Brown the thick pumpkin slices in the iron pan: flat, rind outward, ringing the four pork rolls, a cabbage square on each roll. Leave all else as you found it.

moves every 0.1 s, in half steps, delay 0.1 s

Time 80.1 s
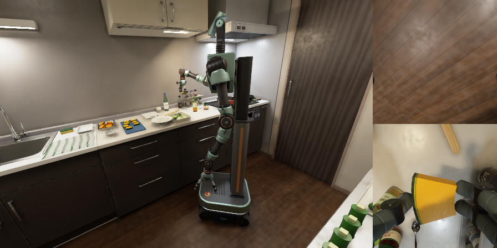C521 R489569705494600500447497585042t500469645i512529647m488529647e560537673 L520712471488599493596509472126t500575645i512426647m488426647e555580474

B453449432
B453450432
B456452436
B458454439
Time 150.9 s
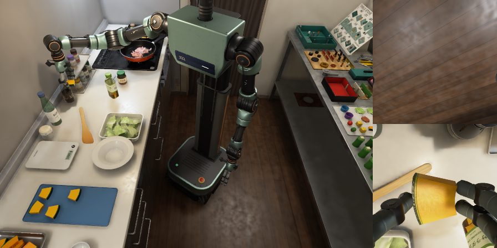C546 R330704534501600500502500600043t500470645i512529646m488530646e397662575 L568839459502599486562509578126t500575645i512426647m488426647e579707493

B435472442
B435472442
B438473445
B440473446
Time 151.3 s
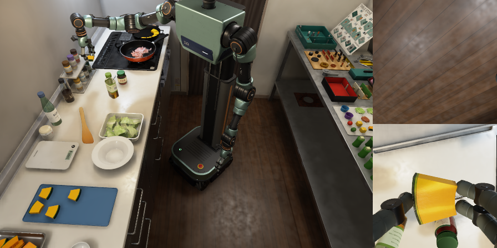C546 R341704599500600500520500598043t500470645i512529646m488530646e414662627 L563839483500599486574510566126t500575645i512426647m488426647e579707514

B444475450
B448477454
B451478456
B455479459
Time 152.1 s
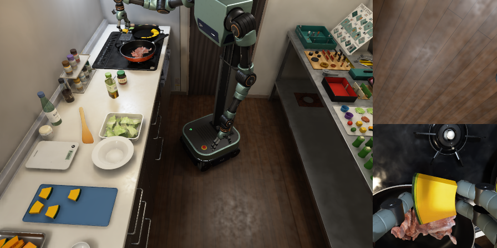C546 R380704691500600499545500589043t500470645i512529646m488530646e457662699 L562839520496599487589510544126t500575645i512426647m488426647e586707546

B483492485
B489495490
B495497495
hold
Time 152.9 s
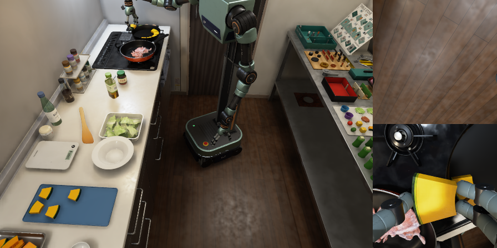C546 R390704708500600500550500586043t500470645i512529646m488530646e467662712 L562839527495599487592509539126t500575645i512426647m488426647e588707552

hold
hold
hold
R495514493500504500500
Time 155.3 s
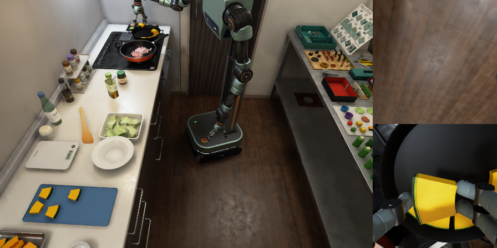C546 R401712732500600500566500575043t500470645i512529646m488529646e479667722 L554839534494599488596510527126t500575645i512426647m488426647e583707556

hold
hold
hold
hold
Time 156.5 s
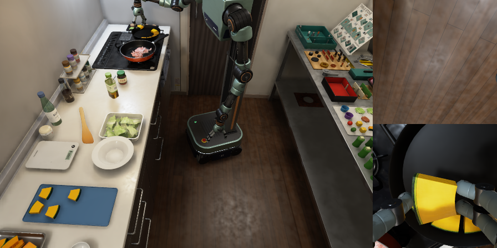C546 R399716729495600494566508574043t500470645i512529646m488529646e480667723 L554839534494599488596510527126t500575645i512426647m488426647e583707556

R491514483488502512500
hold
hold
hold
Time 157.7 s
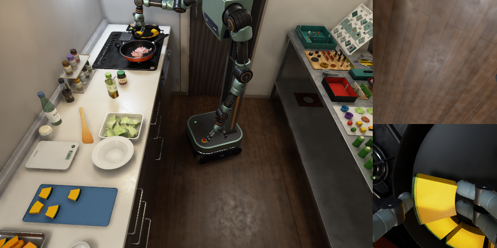C546 R397727726486598486567520571043t500470645i512529646m488529646e484671723 L554839534494599488596510527126t500575645i512426647m488426647e583707556

R502520500
R502510500t500505499i500497500m500497500
R502502498t500502500i500499500m500499500
Rt500499500i500501500m500501500
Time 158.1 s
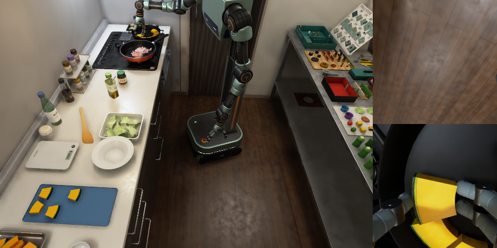C546 R397733726487598486568519571043t500470645i512530646m488530646e484673722 L554839534494599488596510527126t500575645i512426647m488426647e583707556

Rt500498500i500502500m500502500
Rt500497500i500502500m500502500
Rt500498500
R502496498498500502500i500501500
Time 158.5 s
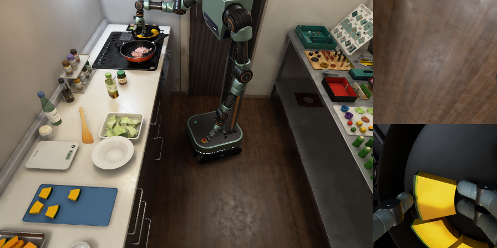C546 R397733726486598486568519571047t500468645i512531647m488532647e484673721 L554839534494599488596510527126t500575645i512426647m488426647e583707556

R502494498493500507500t500499500i500501500m500501500
R501490496488500512500t500501500i500499500m500499500
R501492496488500512500t500504499i500497499m500497499
R503496493493500507500t500503500i500497500m500497500
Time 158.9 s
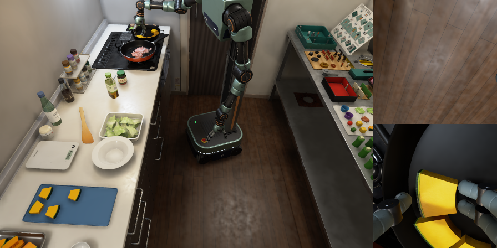C546 R397732725482596481567526570049t500467645i512532647m488532647e486672724 L554839534494599488596509527126t500575645i512426647m488426647e583707556

R502498490496500503500t500502500i500498500m500498500
R502498490t500504500i500497500m500497500
R503498491t500501500i500499500m500499500
R505498495t500503500i500498500m500498500
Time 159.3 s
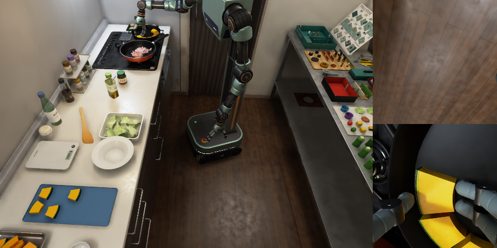C546 R397732723479595477566531569042t500470645i512529646m488529646e488672726 L554839534494599488596509527126t500575645i512426647m488426647e583707556

R504498497i500497500m500497500
Ri500499500m500498500
Rt500505499i500496499m500496499
Rt500501500i500499500m500499500
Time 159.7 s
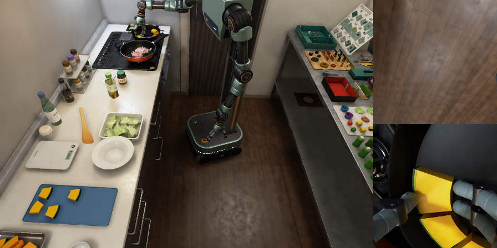C546 R397732723479595477566531569037t500473645i512527646m488527646e488672725 L554839534494599488596510527126t500575645i512426647m488426647e583707556

Rt500504500i500497500m500497500
Rt500498501i500500501m500500501
hold
hold
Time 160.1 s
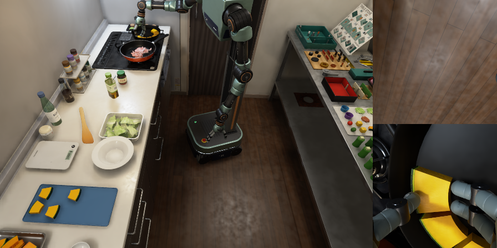C546 R397732723479595477566531569032t500476645i512525646m488525646e488672725 L554839534494599488596509527126t500575645i512426647m488426647e583707556

hold
R506490499500500502500
R508480499
R506464501
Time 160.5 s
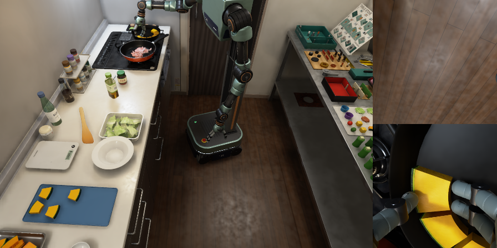C546 R397732723478595478566531569035t500474646i512526647m488525647e489672726 L554839534494599488596509527126t500575645i512426647m488426647e583707556

R504450501502498500500t500497500i500503500m500503500
R502442498511496490500
R499436492519494481500t500497500i500503500m500504500
R498420486525494476500t500495500i500505500m500505500
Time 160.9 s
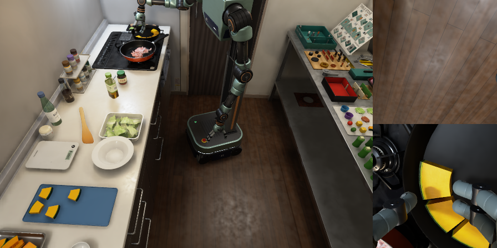C546 R398722723481596481565527571039t500472646i512528647m488527647e488668728 L554839534494599488596510527126t500575645i512426647m488426647e583707556

R503410481527494476500t500497500i500503500m500503500
R509426478522494483500t500495500i500505500m500505500
R513456476511492492500
R512480486
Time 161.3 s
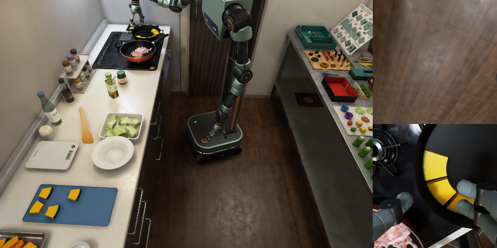C546 R398706720497600498565504576047t500467646i512532647m488532647e477668719 L554839534494599488596509527126t500575645i512426647m488426647e583707556

R508494497502498500500
R502498500
hold
hold
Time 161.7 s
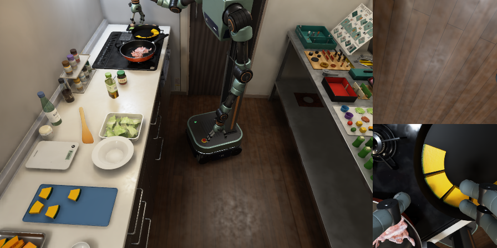C546 R399704719498600500563501578052t500465646i512534647m488534647e476668718 L554839534494599488596510527126t500575645i512426647m488426647e583707556

hold
B502501502
B507504508
R502498498 B513508514
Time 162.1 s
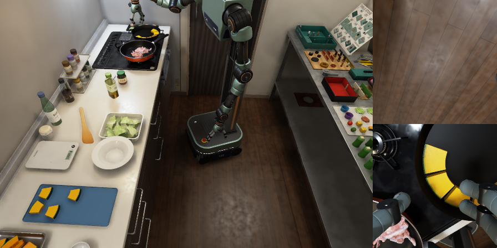C546 R399704718498600500562501578052t500465646i512534647m488534647e476668718 L554839534494599488596510527126t500575645i512426647m488426647e583707555

B520512520
B526516527
B531520533
B535523538
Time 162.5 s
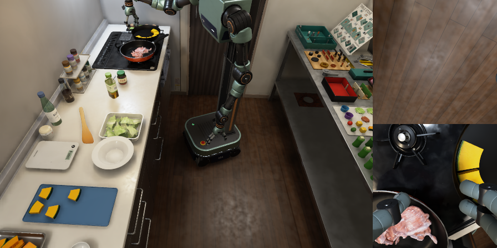C546 R387704701498600499558502582052t500465646i512534647m488534647e464668705 L554839526494599487594510533126t500575645i512426647m488426647e580707549

B539526543
B543529548
B547532552
B550534555
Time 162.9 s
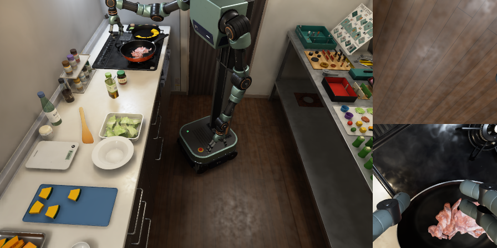C546 R366704661498600499546502589052t500465646i512534647m488534647e441668675 L553839510496599487589510545126t500575645i512426647m488426647e577707536

B554536560
B556538562
B556539563
B558540565
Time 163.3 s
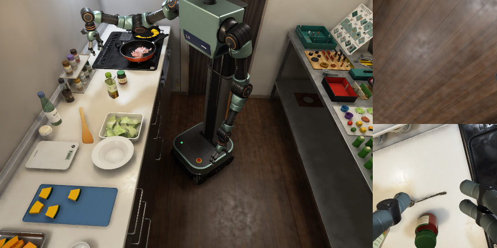C546 R345704602499600499530501595052t500465646i512534647m488534647e417668630 L557839487499599486579509560126t500575645i512426647m488426647e575707517

B559541566
B559541565
B558540565
B557538563
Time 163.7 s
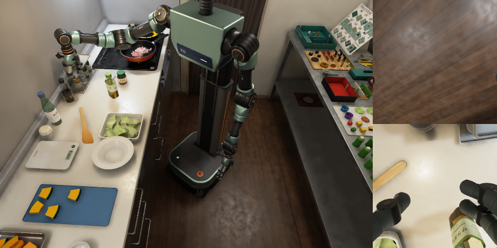C546 R335704533499600499510501599052t500465646i512534647m488534647e400668574 L566839462501599486566509575126t500575645i512426647m488426647e578707496

B556538563
B552536558
B551535557
B547531552
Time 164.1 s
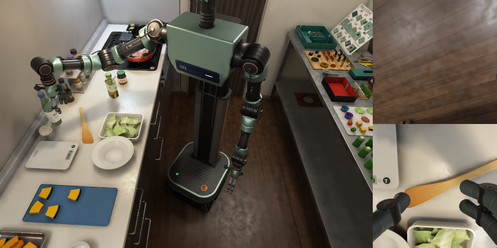C546 R338704467499600499491501600052t500465646i512534647m488534647e394668520 L578839441504599487550509586126t500575645i512426647m488426647e584707477

B543529547
B540527544
B534522538
B530519533
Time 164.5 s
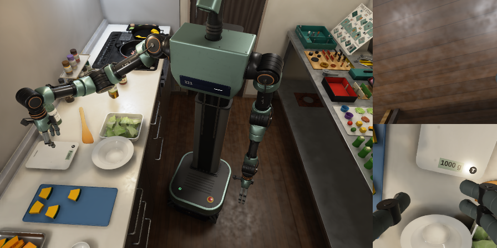C546 R350704416499600499476501597052t500465646i512534647m488534647e397668477 L591839427506599488537509593126t500575645i512426647m488426647e591707463

B525516527
B520512521
B513508515
B508505509
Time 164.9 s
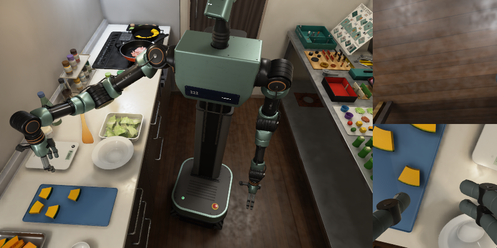C546 R360704387499600499468501595052t500465646i512534647m488534647e402668453 L599839419507599488529509595126t500575645i512426647m488426647e596707455

hold
hold
hold
hold
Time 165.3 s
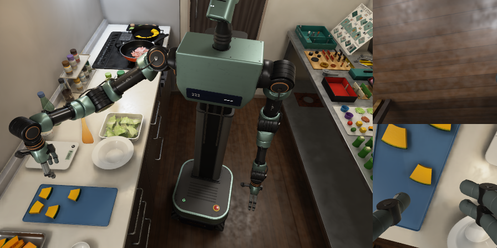C546 R362704383499600498466501594052t500465646i512534647m488534647e403668449 L601839418507599488527510596126t500575645i512426647m488426647e597707454

hold
hold
hold
hold
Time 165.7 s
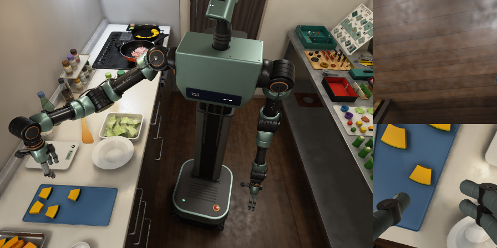C546 R362704383499600498466501594052t500465646i512534647m488534647e403668448 L600839418507599488527509596126t500575645i512426647m488426647e597707454

hold
hold
hold
R506508497500486500500
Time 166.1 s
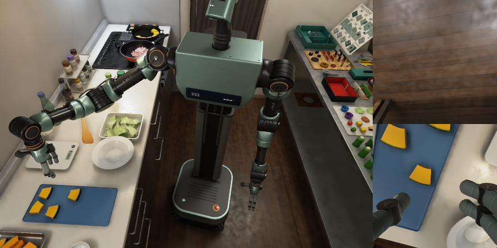C546 R362704383499600498466501594052t500465646i512534647m488534647e403668448 L600839418507599488527510596126t500575645i512426647m488426647e597707454

R509522493500468500500
R513542490500444500500
R516556487500426500500
R520562487500418502500
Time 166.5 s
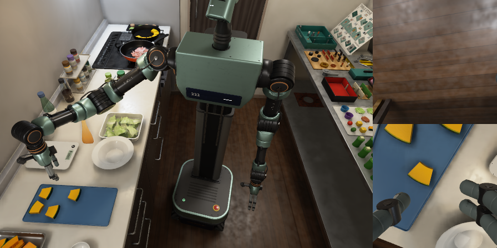C546 R363709381500600498444501583052t500465646i512534647m488534647e404670447 L600839418507599488527510596126t500575645i512426647m488426647e597707454

R522562487500414502500
R523562489502414502500
R523560491502420502500
R521548493500442500500
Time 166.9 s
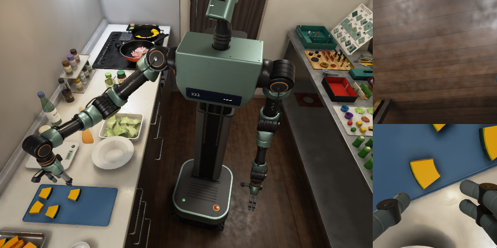C546 R367724378500600499406500533052t500465646i512534647m488534647e409676445 L600839418507599488527510596126t500575645i512426647m488426647e597707454

R518536495500466500500
R510518501500486500500
hold
hold
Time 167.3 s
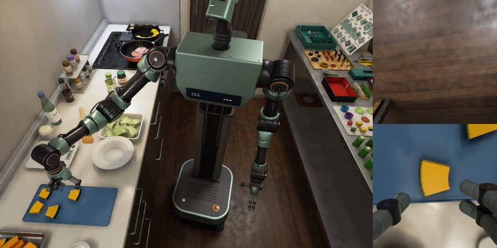C546 R371732377500600500400500504052t500465646i512534647m488534647e413680444 L600839418507599488527510596126t500575645i512426647m488426647e597707454

hold
hold
hold
hold
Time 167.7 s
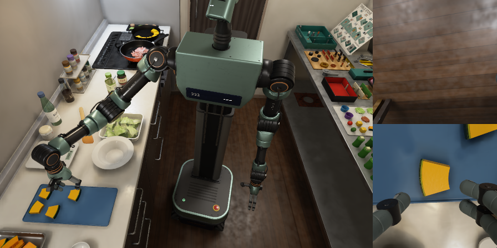C546 R371732377500600500400500504052t500465646i512534647m488534647e413680444 L600839418507599488527510596126t500575645i512426647m488426647e597707454

R502498502
hold
R502514500
R502532498
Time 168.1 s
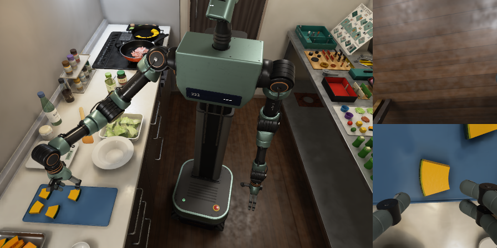C546 R371732377500600500400500505052t500465646i512534647m488534647e413680444 L600839418507599488527510596126t500575645i512426647m488426647e597707454

R504544497
R504548497
R502544500
R500532500
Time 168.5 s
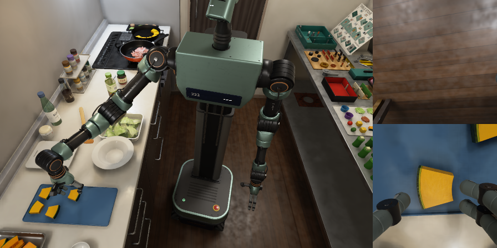C546 R371742376501600500400501505052t500465646i512534647m488534647e415681442 L600839418507599488527510596126t500575645i512426647m488426647e597707454

R502520500
R502510502500502502500
R502502502
hold
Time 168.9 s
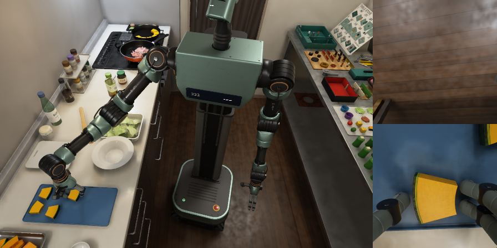C546 R371747376500600500400500505052t500465646i512534647m488534647e417682441 L600839418507599488527510596126t500575645i512426647m488426647e597707454

hold
hold
hold
Rt500501500i500499500m500499500
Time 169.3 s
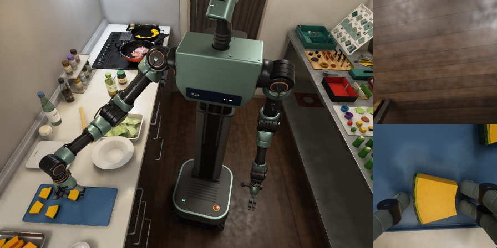C546 R371747376500600500400500505052t500465646i512534647m488534647e417682441 L600839418507599488527510596126t500575645i512426647m488426647e597707454

R500498502t500505500i500495500m500495500
hold
Rt500505500i500495500m500495500
Rt500505500i500494500m500494500
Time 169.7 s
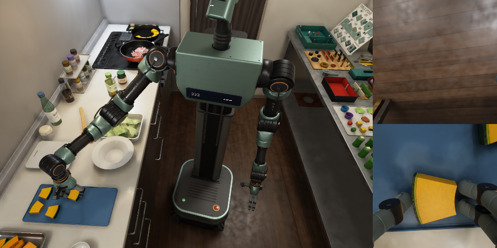C546 R371747376500600500400500505046t500468646i512531647m488531647e417682441 L600839418507599488527510596126t500575645i512426647m488426647e597707454

Rt500501500i500499500m500499500
Rt500505499i500497499m500497499
Rt500507498i500495499m500495499
hold
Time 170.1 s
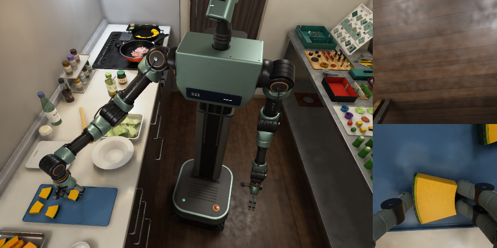C546 R371747376500600500400500505044t500469646i512530647m488530647e417682441 L600839418507599488527510596126t500575645i512426647m488426647e597707454

Rt500507498m500494499
R502496502i500494499
R502490502
R500478502
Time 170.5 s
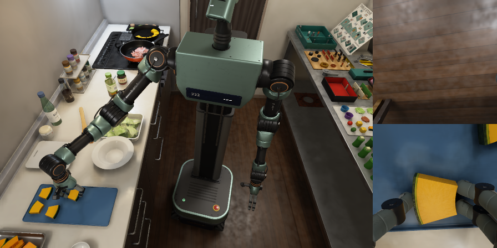C546 R371747376500600500400500505042t500470645i512530647m488530647e417682441 L600839418507599488527510596126t500575645i512426647m488426647e597707454

R500464502
R500448502498506498500
R496424499496522499500
R491400497494542499500
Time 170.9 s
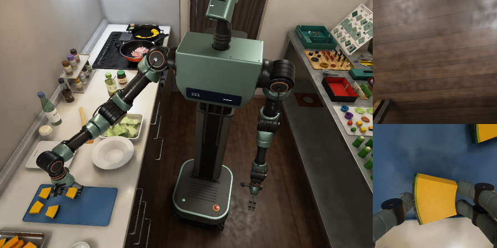C546 R371740376500600500400500507042t500470645i512529647m488529647e415681442 L600839418507599488527510596126t500575645i512426647m488426647e597707454

R490382499494560499500
R489380508496568499500
R483386519500570498500
R479410525502562498500
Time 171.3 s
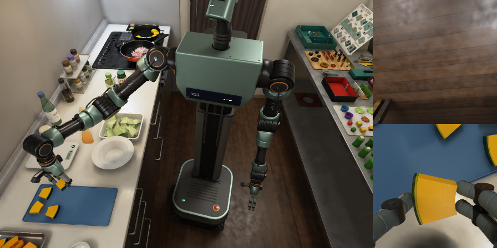C546 R368717376499600495411502546042t500470645i512529647m488529647e408675445 L600839418507599488527510596126t500575645i512426647m488426647e597707454

R479448519502544498500
R484478515502528498500
R493494507502514500500
hold
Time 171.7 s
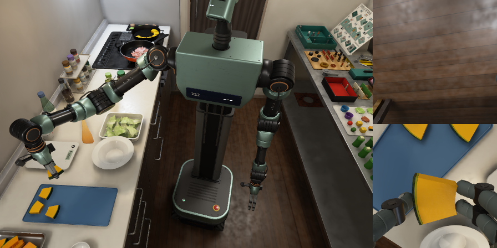C546 R363704380500600497433502575042t500470645i512529647m488529647e404669446 L600839418507599488527510596126t500575645i512426647m488426647e597707454

R502498502
hold
hold
hold
